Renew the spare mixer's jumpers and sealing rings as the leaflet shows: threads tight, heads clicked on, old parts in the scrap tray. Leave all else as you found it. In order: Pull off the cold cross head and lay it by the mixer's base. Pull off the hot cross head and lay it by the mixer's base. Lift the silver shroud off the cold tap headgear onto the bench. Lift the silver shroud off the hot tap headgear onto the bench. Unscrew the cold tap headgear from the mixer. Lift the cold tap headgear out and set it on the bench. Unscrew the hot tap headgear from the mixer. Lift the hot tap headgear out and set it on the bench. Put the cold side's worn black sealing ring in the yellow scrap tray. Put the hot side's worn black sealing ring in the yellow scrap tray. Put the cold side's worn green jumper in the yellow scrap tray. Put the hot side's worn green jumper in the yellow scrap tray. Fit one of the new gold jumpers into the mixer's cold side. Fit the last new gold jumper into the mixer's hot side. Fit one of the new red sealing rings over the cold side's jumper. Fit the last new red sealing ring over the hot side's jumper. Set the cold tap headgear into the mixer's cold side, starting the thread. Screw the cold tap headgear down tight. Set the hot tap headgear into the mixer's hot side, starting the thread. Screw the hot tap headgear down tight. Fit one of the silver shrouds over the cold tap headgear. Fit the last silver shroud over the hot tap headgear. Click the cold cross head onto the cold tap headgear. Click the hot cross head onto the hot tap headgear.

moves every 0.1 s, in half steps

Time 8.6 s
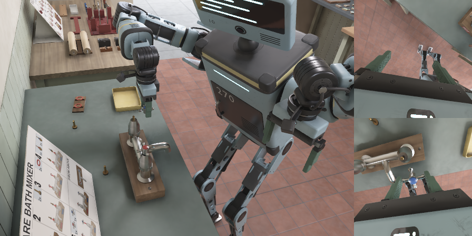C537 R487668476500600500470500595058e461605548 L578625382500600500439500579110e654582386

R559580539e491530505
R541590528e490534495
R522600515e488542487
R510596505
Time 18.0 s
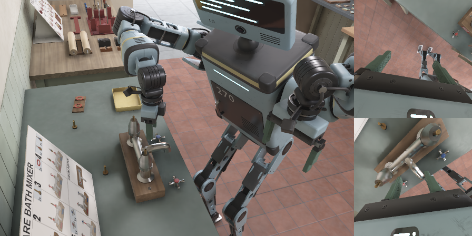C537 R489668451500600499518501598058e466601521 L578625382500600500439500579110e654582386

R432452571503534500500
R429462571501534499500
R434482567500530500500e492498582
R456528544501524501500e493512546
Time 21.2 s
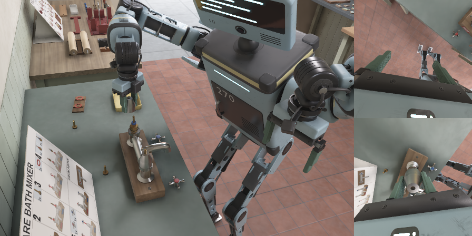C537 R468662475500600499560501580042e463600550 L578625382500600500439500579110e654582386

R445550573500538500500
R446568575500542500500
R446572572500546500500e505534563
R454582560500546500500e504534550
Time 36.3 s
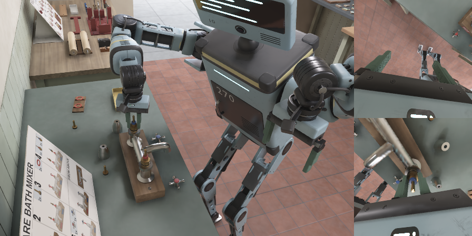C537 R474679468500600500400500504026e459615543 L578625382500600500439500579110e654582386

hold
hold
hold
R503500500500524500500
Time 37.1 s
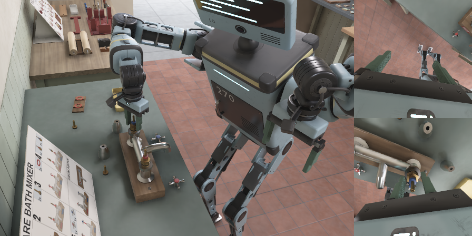C537 R474679468500600500428500569041e459614543 L578625382500600500439500579110e654582386

R500500500500604500500
R500500500500604500500
R500500500500602500500
R500500500500604500500e504486502
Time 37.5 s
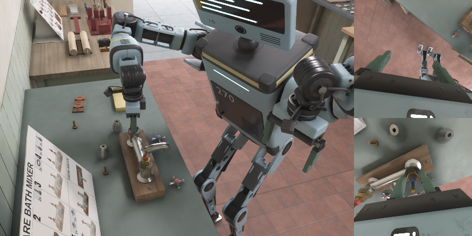C537 R474679468500600500498500600041e459612543 L578625382500600500439500579110e654582386

R500500500500604500500
R500500500500604500500
R500500500500604500500
R500500500500604500500e503488500
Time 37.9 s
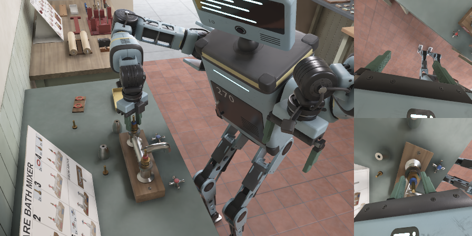C537 R474679468500600500570500571041e460610542 L578625382500600500439500579110e654582386

R500500500500602500500
R500498500500602500500
R500500500500604500500e503488500
R500500500500604500500
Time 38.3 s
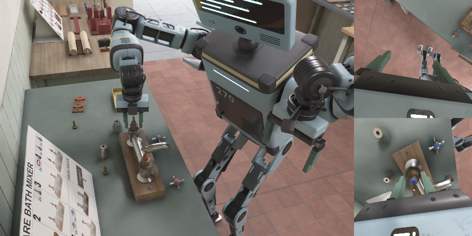C537 R473679468500600500600500500041e460608542 L578625382500600500439500579110e654582386

R501500499500604500500e504484499
R500502500500604500500
R500500500500602500500
R500498500500602500500e506482498
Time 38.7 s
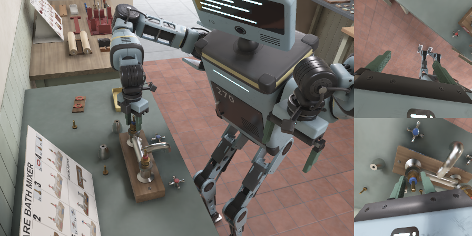C537 R474679468500600500571500429041e461605541 L578625382500600500439500579110e654582386

R500500500500604500500
R500500500500604500500
R500500500500604500500
R500500500500604500500e506484495
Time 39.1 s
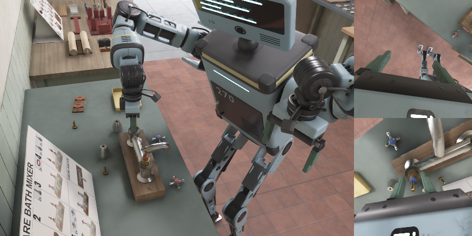C537 R473679468500600500499500400041e462602541 L578625382500600500439500579110e654582386

R503500500501604499500
R503500500501586499500
R500500500500554500500
R497500500500526500500
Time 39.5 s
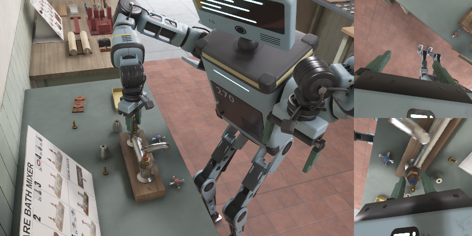C537 R474679468500600500448500415041e463599540 L578625382500600500439500579110e654582386

R499500501500510500500
hold
hold
R500500500500498500460
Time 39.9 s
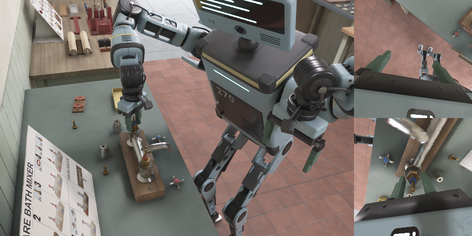C537 R474679468500600500446500416040e463599540 L578625382500600500439500579110e654582386

hold
hold
hold
R500500500500476500500e501496499
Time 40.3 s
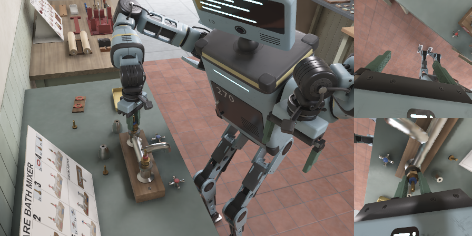C537 R474679468500600500448500414027e463599540 L578625382500600500439500579110e654582386

R500500500500434500500
R500500500500404500500
R500500500500396500500
R500500500500394500500e496512501
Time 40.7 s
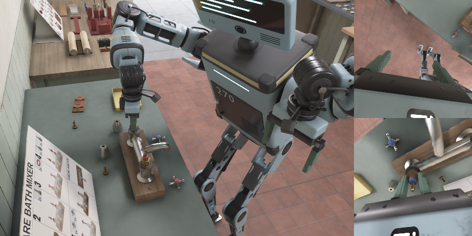C537 R474679468500600500517500401027e462602541 L578625382500600500439500579110e654582386

R501500501500394500500
R501500501500396500500
R501500501500394500500e495512507
R501500501500394500500
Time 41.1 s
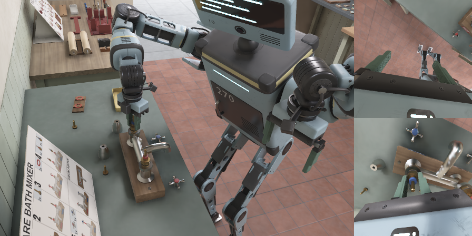C537 R474679467500600500583500444027e461605541 L578625382500600500439500579110e654582386

R500500503500394500500
R500500503500394500500e497510503
R500500503500396500500
R500500503500394500500
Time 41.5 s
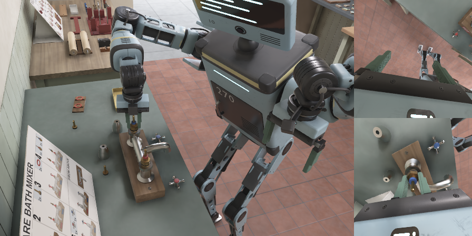C537 R474679467500600500598500520027e460607542 L578625382500600500439500579110e654582386

R499500501500394500500e497510503
R499500501500394500500
R499500501500396500500
R499500501500394500500e498506504
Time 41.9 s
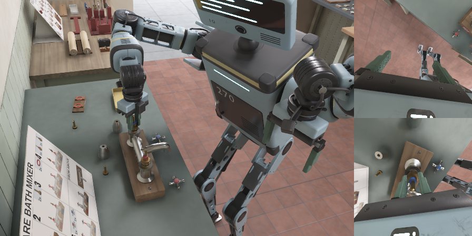C537 R474679467500600500553500585027e460610542 L578625382500600500439500579110e654582386

R497500503500394500500
R497500503500394500500
R499500501500396500500e498506504
R499500501500396500500
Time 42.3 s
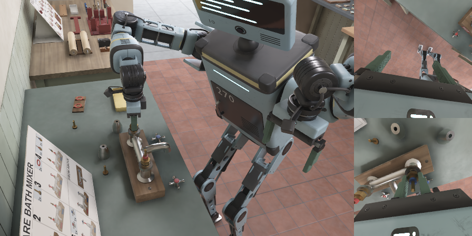C537 R474679468500600500476500597027e459612542 L578625382500600500439500579110e654582386

R497500500500394500500
R497500500500394500500e497506505
R497500500500396500500
R497500500500394500500
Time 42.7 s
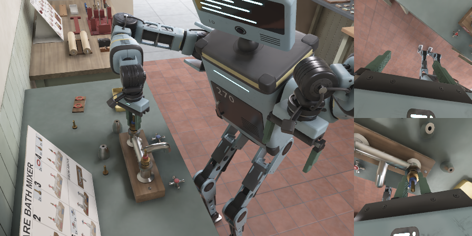C537 R474679468500600500413500550027e459614542 L578625382500600500439500579110e654582386

R497500500500394500500e498506504
R497500500500418500500
R497500500500462500500
hold
